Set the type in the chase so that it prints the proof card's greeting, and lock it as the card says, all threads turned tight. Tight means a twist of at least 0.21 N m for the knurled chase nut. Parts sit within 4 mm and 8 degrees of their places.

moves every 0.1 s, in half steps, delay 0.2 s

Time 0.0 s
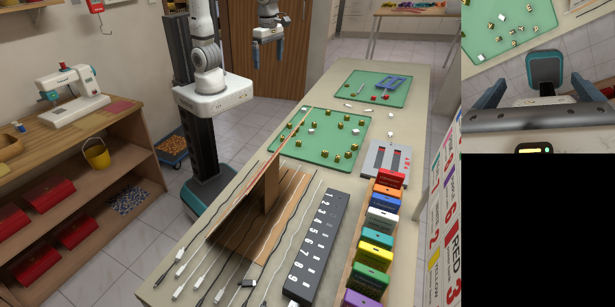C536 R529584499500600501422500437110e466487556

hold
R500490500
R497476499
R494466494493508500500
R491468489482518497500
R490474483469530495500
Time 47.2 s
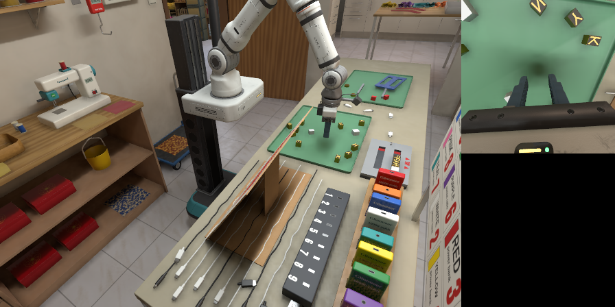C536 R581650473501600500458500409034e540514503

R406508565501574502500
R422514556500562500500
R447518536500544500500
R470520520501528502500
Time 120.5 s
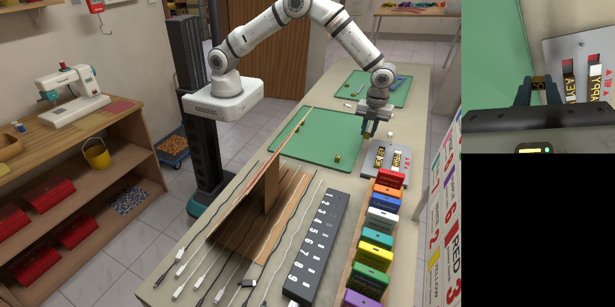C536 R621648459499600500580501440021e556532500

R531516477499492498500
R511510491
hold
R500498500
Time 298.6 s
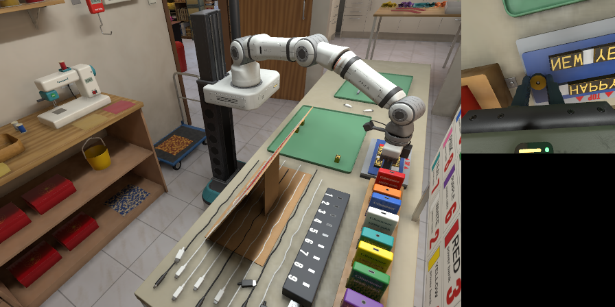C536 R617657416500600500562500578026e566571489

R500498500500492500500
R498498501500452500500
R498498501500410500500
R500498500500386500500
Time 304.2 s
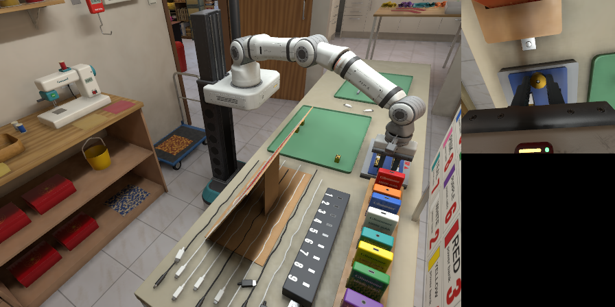C536 R617657416500600500418500558026e566571489

R498500501500570500500
R498500501500548500500
hold
hold
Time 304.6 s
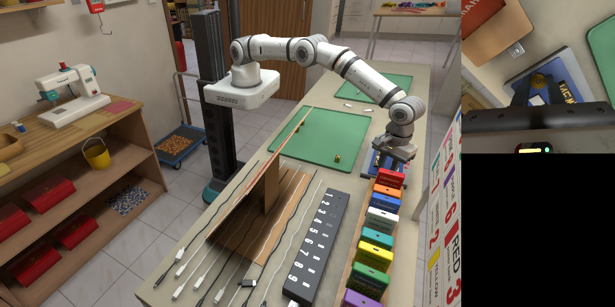C536 R617657416500600500452500588028e566571489

hold
R498500501500544500500
R498500501500588500500
R498500501502610499500
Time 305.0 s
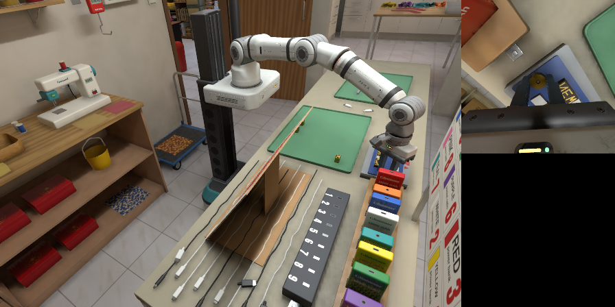C536 R617657416500600500458500591027e566571489

R499500503502604499500
R499500503500568500500
R501500502500528500500
R501500502500506500500
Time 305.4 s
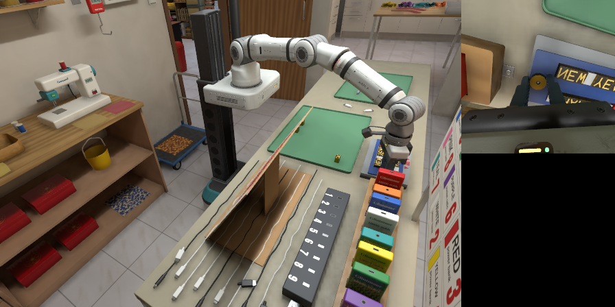C536 R617657416500600500528500596028e565571488

hold
hold
R501500502500500500510
R501500502500500500505
hold
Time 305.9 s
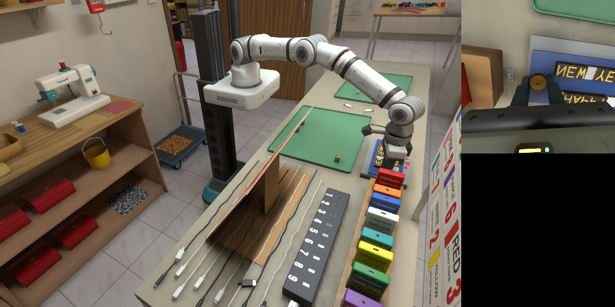C536 R617657416500600500533500594027e566571489

hold
R500496500
R500484500
R498464501500496500513
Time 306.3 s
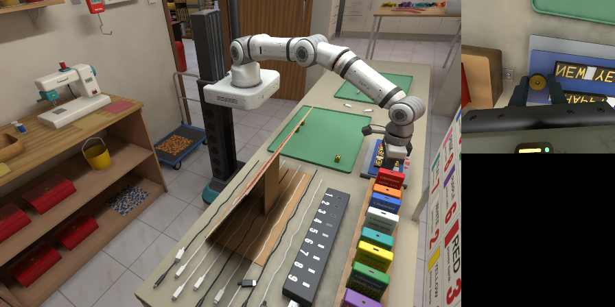C536 R617657416500600500533500594032e566571489

R494430506500476500500
R491402512500454500500
R481382527500432500500
R468382544500418500500
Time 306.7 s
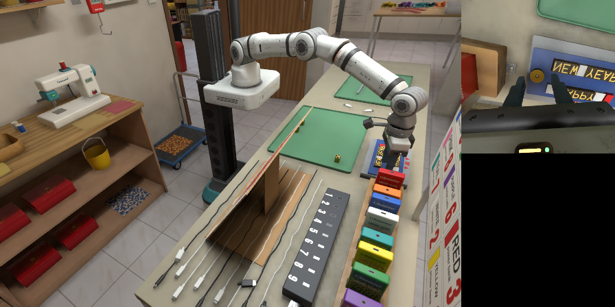C536 R616647416500600500522500597045e565566489

R452400568500412500500
R438426591501410502500
R428458606501410502500
R425482612501412502500
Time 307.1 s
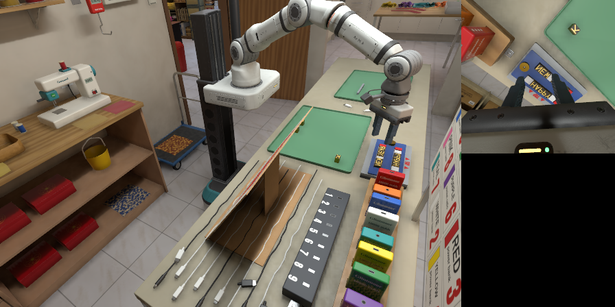C536 R609626427501600500466501594045e559539497

R426498607501418502500
R435500594501426502500
R453500570501444502500
R470500543503466501500
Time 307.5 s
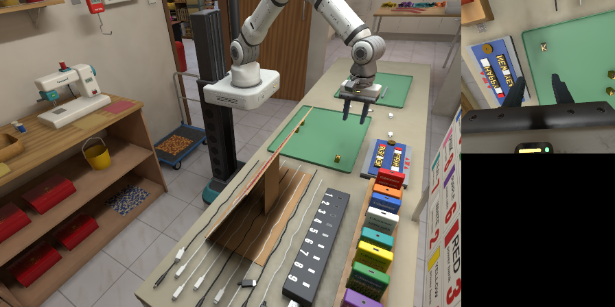C536 R594622449501600499418501558045e549515512

R486502520503484501500
hold
hold
hold
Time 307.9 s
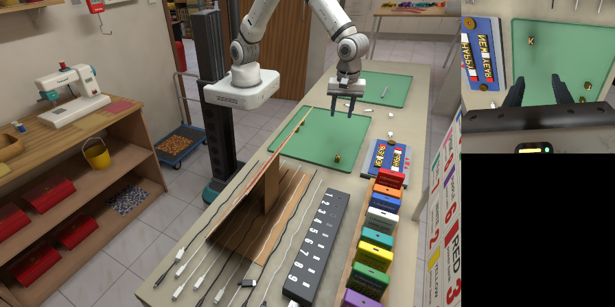C536 R588622457501600500407500538045e545508519

hold
hold
hold
hold
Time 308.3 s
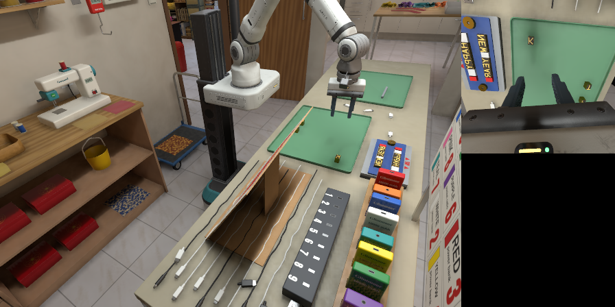C536 R588622457500600500408500538045e545509519

hold
hold
hold
hold
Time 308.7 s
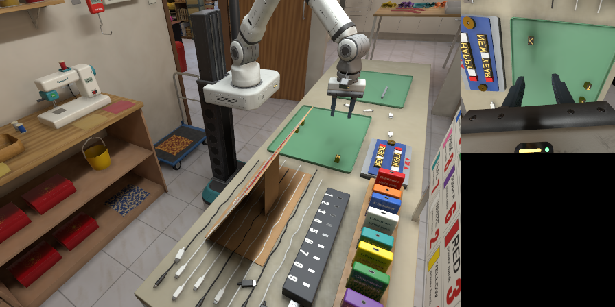C536 R588622457500600500408500538045e545509519

done
